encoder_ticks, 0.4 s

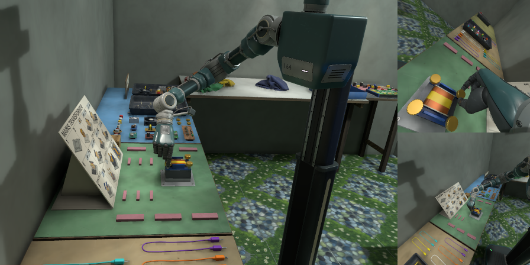R joints 8 57 -32 96 87 -51 -61, 418 -243 86, 0 1 -100, 39 92 1, 8, tips 13 32 124, 16 64 125, 7 45 63, -10 43 56, -22 42 51. Torso joints 870. Base. Camera 897 802 644, -47 -81 -35, -88 48 7
2134,2697,1685,3135,3042,1469,1357,8,13,32,124,16,64,125,7,45,63,-10,43,56,-22,42,51,870,0,0,2048

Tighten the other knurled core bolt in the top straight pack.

2109,2707,1694,3158,3002,1517,1444,0,25,68,106,23,27,106,7,45,63,-11,43,56,-22,42,51,870,0,0,2048
